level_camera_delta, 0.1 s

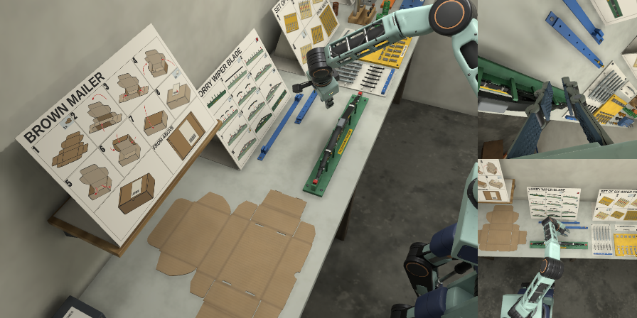R 236 966 1155, 21 87 45, -45 -32 83, 21. Base. Camera 1926, -5 73 68, 100 7 0

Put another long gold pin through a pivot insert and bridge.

R495514551512479476500 B500500500
